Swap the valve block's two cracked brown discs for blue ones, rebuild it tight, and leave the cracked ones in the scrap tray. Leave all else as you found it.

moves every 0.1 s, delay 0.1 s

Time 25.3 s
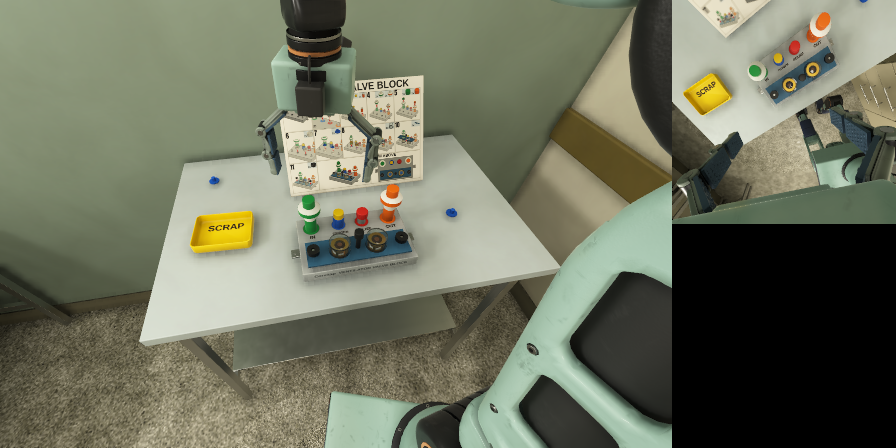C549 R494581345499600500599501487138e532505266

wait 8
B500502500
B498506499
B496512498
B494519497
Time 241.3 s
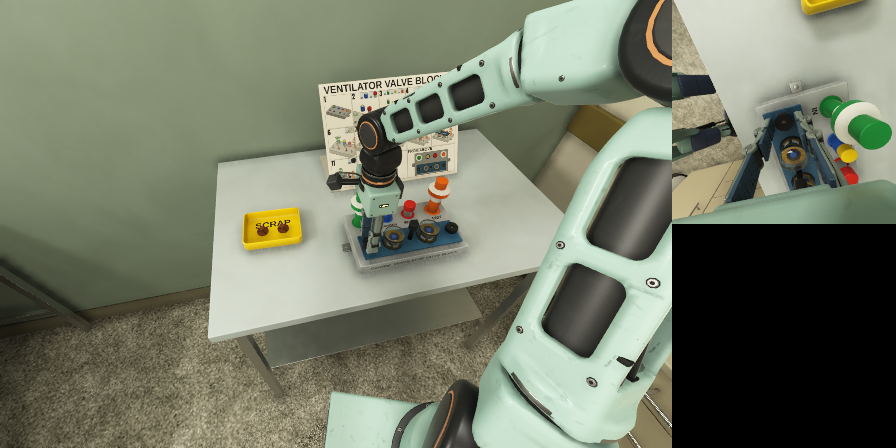C549 R520637356500600500458500591037e561517296

R500500500500441500500
R500500500500442500500
R500500500500442500500
R501500500500442500500
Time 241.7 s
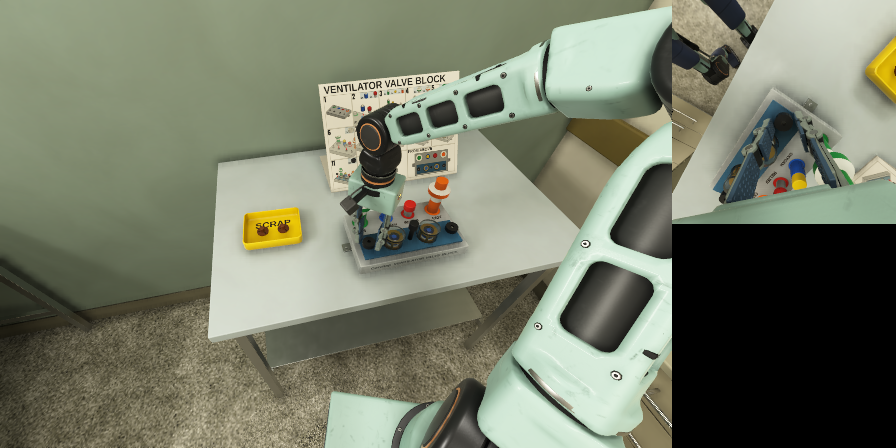C549 R520638356500600500403500526037e570523299

R500500500500442500500e527520508
R500501500500442501500
R500501500500445500500
R500500500501463500500
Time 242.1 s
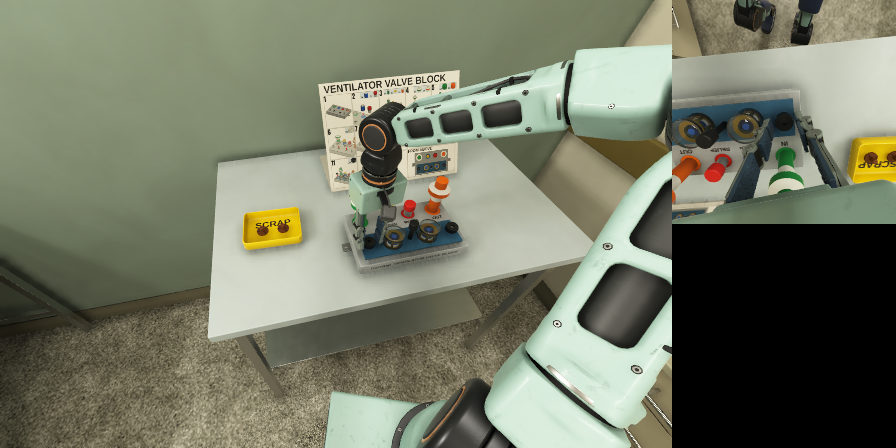C549 R520637356500600500422500438037e581532303

R499500500500482500481
R500500500500494500500
R499500500500498500500
hold
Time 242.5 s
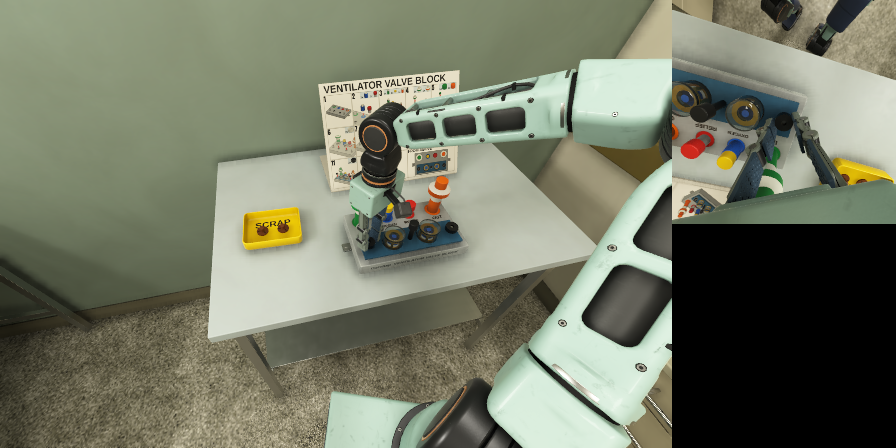C549 R520637356500600500428500430029e583533304

hold
hold
hold
hold
R501500500500524500500
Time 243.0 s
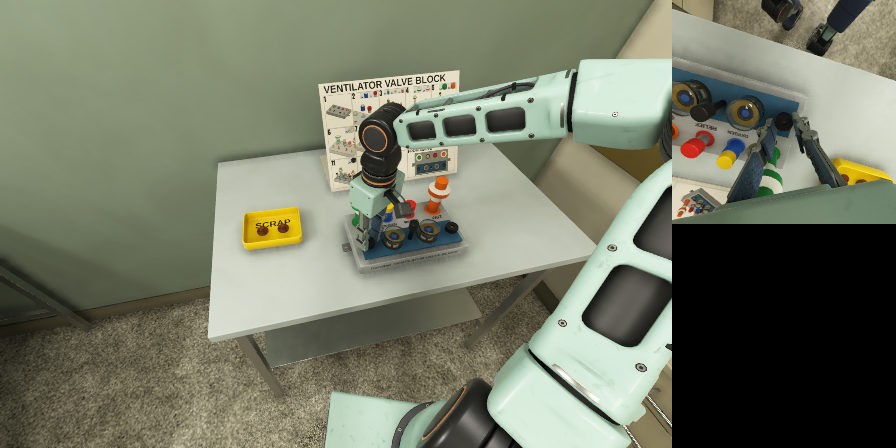C549 R520637356500600500428500430028e583533304

R501500500500548500500
R500500500500558500500
R500500500499558500500
R500500500499558501500
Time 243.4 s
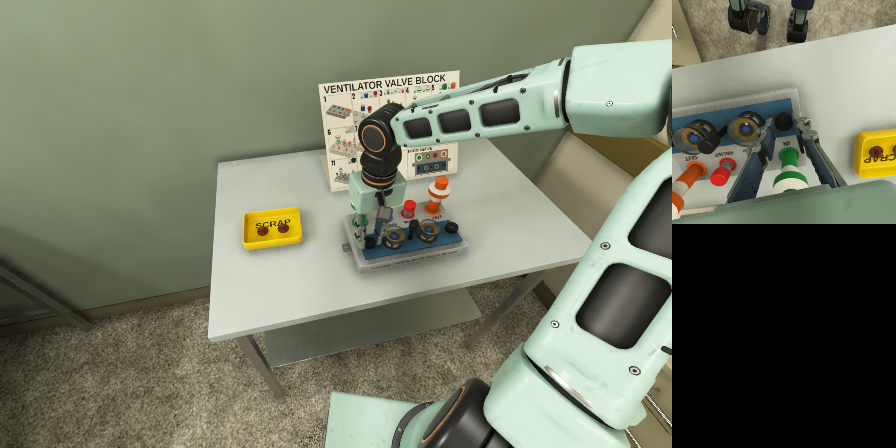C549 R520637356500600500400500502028e573525300

R500500500500557500500
R500500500500558500500
R500500500500558500500e480488493
R500500500500557500500
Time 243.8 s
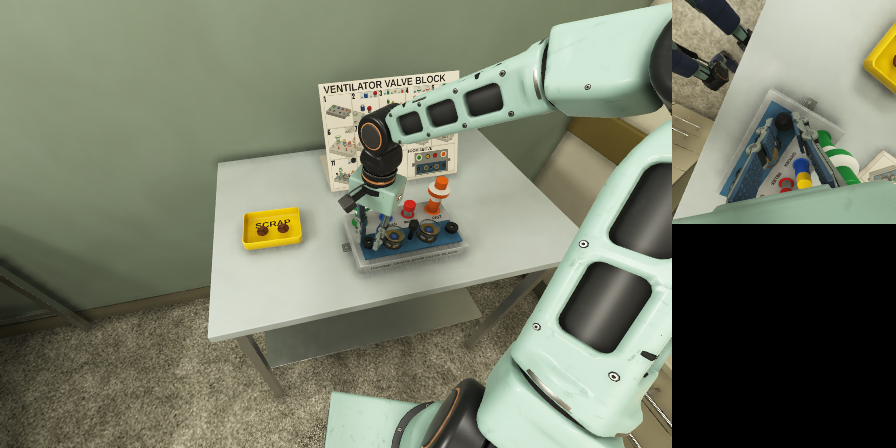C549 R520637356500600500429500570028e564519297

R500500500500557500500
R500500500500558500500
R499499500500557500500
R499499501499557500500
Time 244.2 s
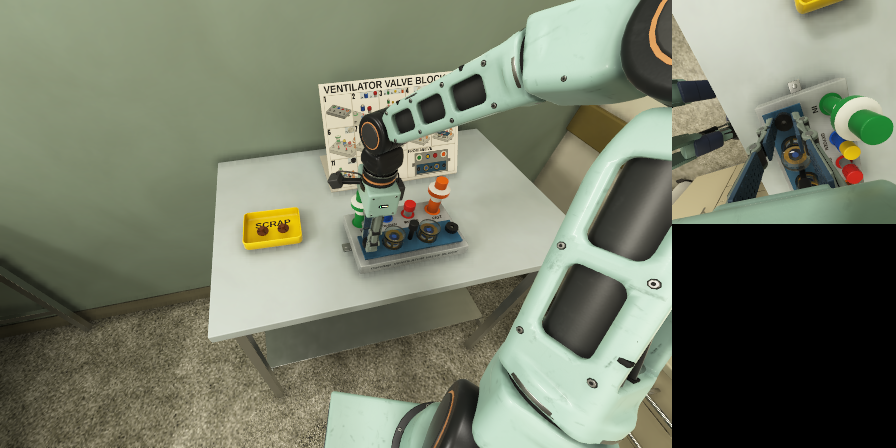C549 R520637356499600500506500600028e555515294

R499499501499558500500
R499499501499558500500
R500499501500558500500
R500499501500558500500e490497499
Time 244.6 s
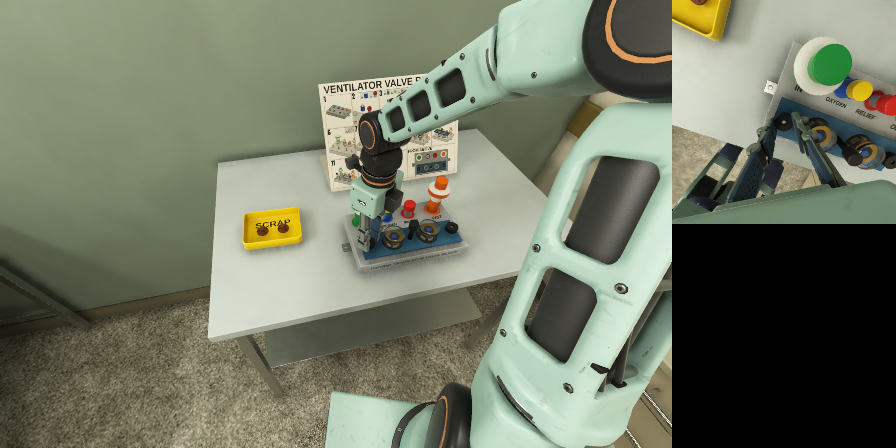C549 R520637356500600500586500552028e547513293

R500499501500558500500
R500499501500557500500
R500499501500558500500
R500499501500558500500
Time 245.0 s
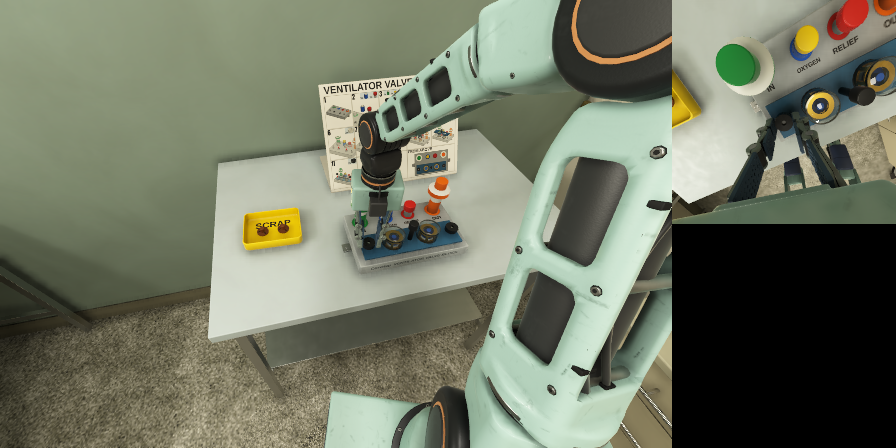C549 R520638356500600500598500479028e543512292

R500499501500558500500
R500499501500558500500
R500499501500558500500
R500499501500558499500
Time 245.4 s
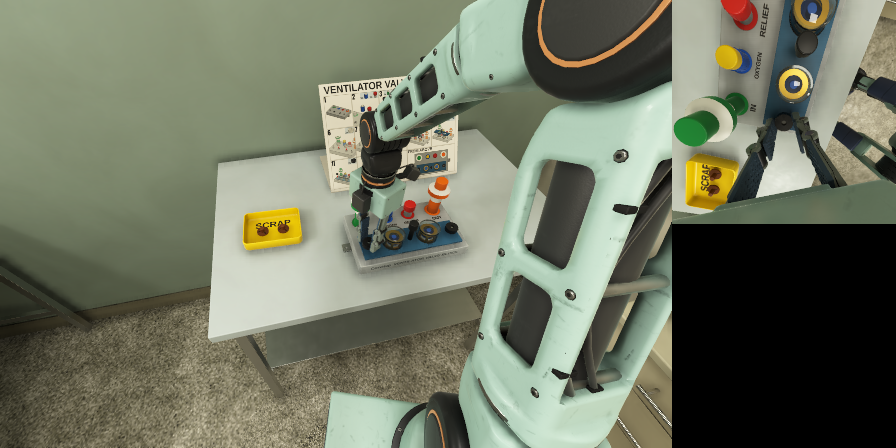C549 R520638356499600500547500412028e538512291

R500499501500554499500
R500499501500537500500
R500499501500518500510
R500499500500506500508
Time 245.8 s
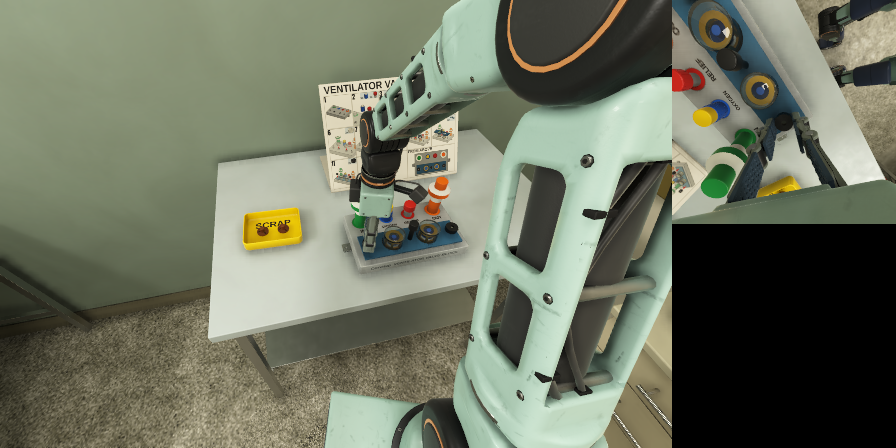C549 R520638356500600500482500402030e535512291

R500499500
hold
R500501500500496500500
R500501500500480500500e507501501
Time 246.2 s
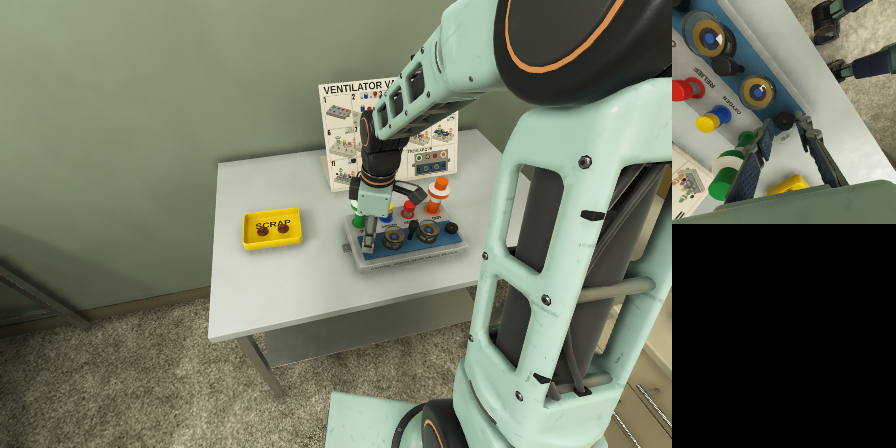C549 R520637356500600500481500402037e535511291

R500500499500462500500
R501500499500452500500
R500500500500451500500
R500500500500452500500
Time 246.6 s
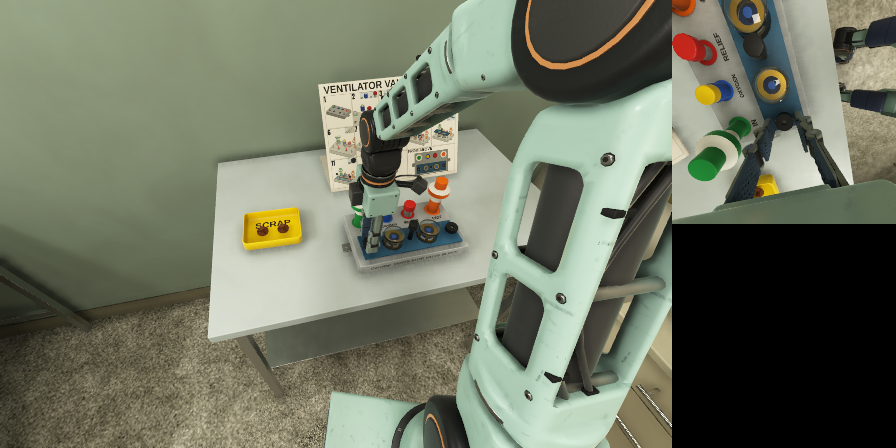C549 R520637356500600501537501407036e539512291

R500500500500454500500
R500500500500468500500
R500500500500484500481
R500500500500494500500
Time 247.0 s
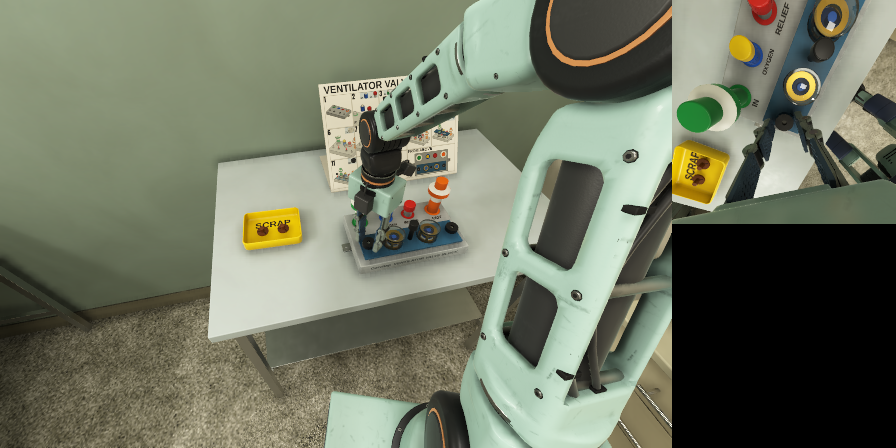C549 R520637356500600500580501440036e541512291

R500500500
hold
hold
hold
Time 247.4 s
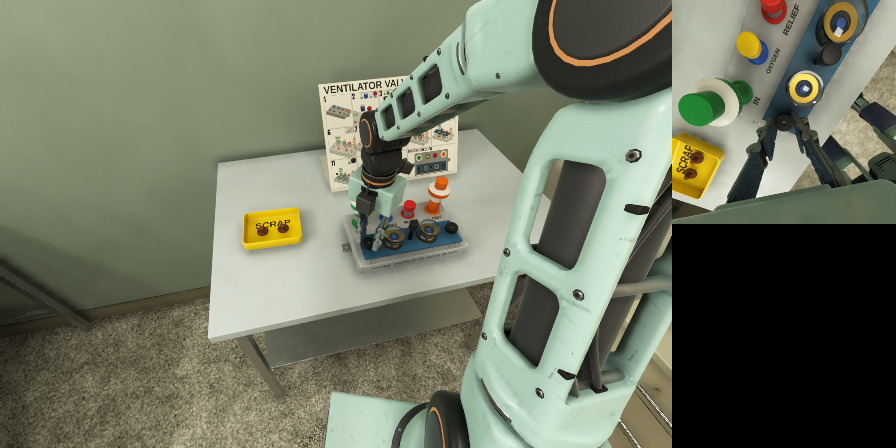C549 R520637356500600500582500443028e541512292

hold
hold
R500500500500521500500
R500500500500542500500
R500500500500549500500
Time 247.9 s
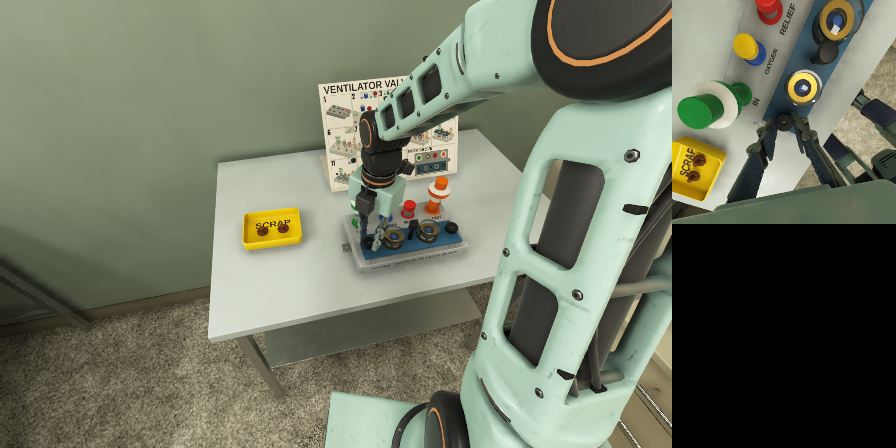C549 R520637356500600500569500427027e539512291

R500500500500548500500
R500500500500534500500
R500500500500518500500
R500500500500509500500
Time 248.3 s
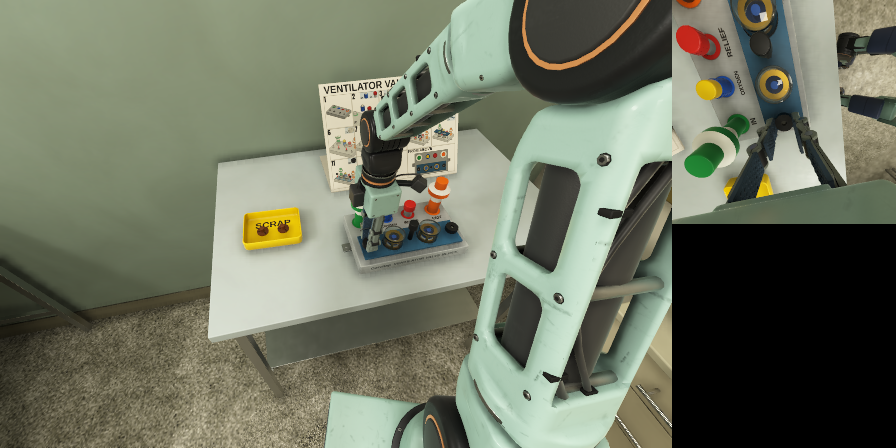C549 R520637356500600500521500402027e537511291

hold
hold
hold
hold
R500500500500502500510
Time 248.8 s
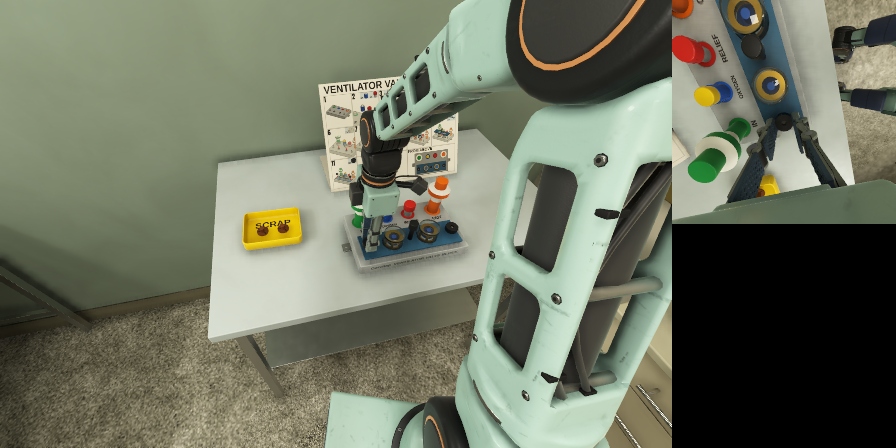C549 R520637356500600500517500402027e537511291

hold
hold
hold
hold
hold
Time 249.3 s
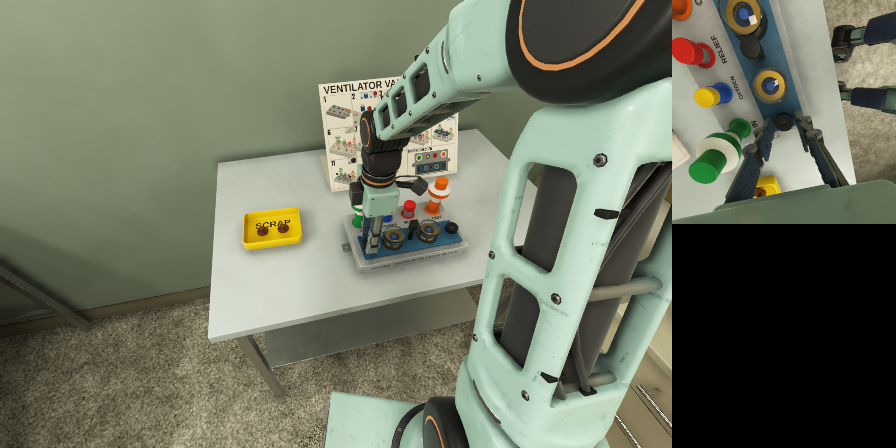C549 R520637356500600500516500401037e537511291

R500495500
R500488500
R500476499
R501463496
